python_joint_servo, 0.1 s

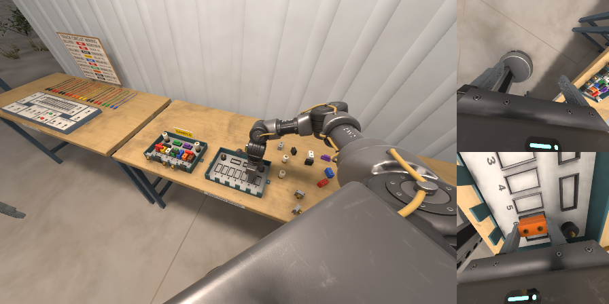R joints 68 47 -101 91 -63 -15 92, 469 -365 45, 0 0 -100, 64 -77 0, 49. L joints 132 52 -127 124 -74 19 -147, 430 370 373, 0 0 -100, 84 -54 0, 110. Torso joints 914. Base. Head -28 49. Camera 119 -38 757, 58 -31 -75, -48 -88 0
right.servo_j([1.185, 0.821, -1.758, 1.591, -1.101, -0.269, 1.605])
right.gripper.move(0.049)
left.servo_j([2.304, 0.909, -2.225, 2.157, -1.298, 0.330, -2.563])
left.gripper.move(0.110)
torso.move(0.914)
base.move(0.000, 0.000, 0.000)
head.move(-0.497, 0.851)

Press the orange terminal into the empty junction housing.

right.servo_j([1.160, 0.809, -1.762, 1.557, -1.072, -0.274, 1.581])
right.gripper.move(0.040)
